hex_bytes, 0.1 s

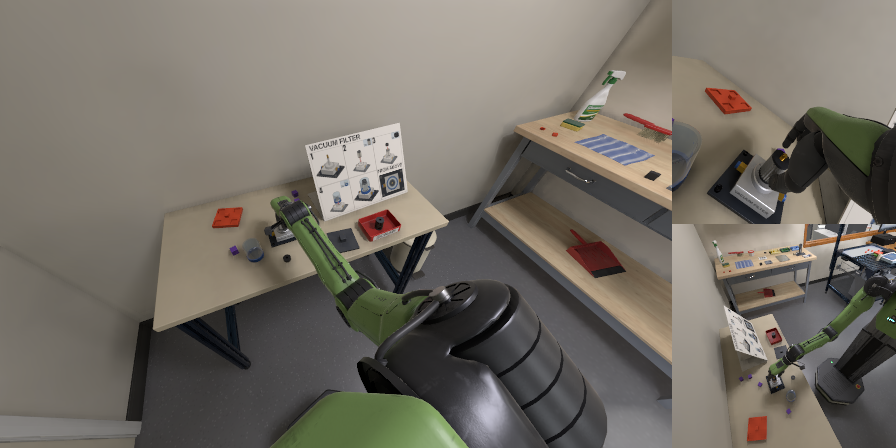R -200 606 570, -15 95 26, -46 -30 84, 29, tips 15 16 125, 15 78 125, 6 43 74, -10 40 66. Head -38 48. Camera 1544, 0 74 67, 100 0 0

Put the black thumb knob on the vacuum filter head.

80980775D800800800AFA800800800800800800800800800800800800800800
